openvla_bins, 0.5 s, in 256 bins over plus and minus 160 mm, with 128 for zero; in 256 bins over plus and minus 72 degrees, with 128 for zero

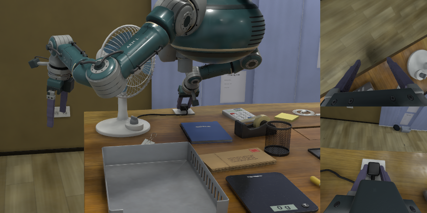R 103 -3 1809, -12 52 85, 98 -5 17, 35. L -312 27 1253, -18 85 50, 20 -47 86, 80. Camera 519, 0 -96 -27

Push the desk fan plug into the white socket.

127 128 128 129 128 128 0 128 128 128 128 128 128 255
